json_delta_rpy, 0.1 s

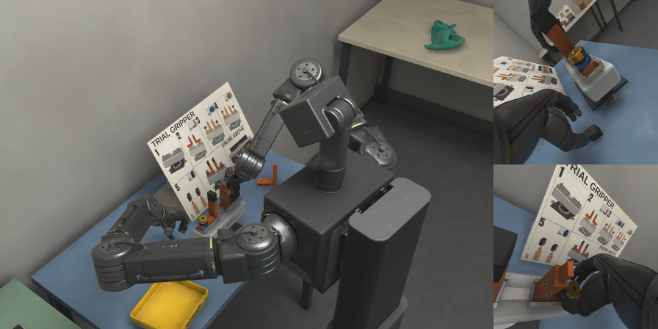R 438 -59 900, -1 2 -100, 93 -38 -2, 31, tips 13 18 105, 21 61 105, 5 61 105, -8 34 50, -18 33 45. L 480 138 826, 0 0 -100, -17 99 0, 28, tips 12 -19 104, 20 -60 105, 6 -59 105, -8 -34 55, -18 -33 49. Base. Camera -456 753 2035, 55 -53 -65, -70 -71 -1

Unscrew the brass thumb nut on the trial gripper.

{"right": {"position": {"x": -0.4, "y": 0.7, "z": 0.4}, "rotation": {"roll": 0.0, "pitch": -0.1, "yaw": -0.5}, "grip": 0.39}, "left": {"position": {"x": -0.1, "y": 0.5, "z": 0.0}, "rotation": {"roll": -0.1, "pitch": 0.0, "yaw": 0.0}}}
